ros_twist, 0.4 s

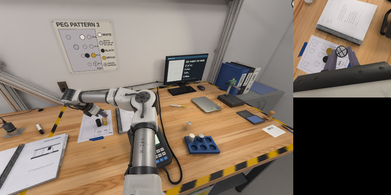R 851 59 1032, 31 -47 -83, -83 -55 0, 30. Base. Head -18 32. Camera 255 -27 1491, 81 -26 -53, -31 -95 0

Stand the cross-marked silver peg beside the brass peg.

twist: {linear: {x: 0.012, y: 0.030, z: -0.075}, angular: {x: -0.01, y: 0.01, z: 0.01}}
gripper: {position: 0.000}
cmd_vel: {linear: {x: 0.000, y: 0.000}, angular: {z: 0.000}}
head: {pan: 0.00, tilt: 0.00}
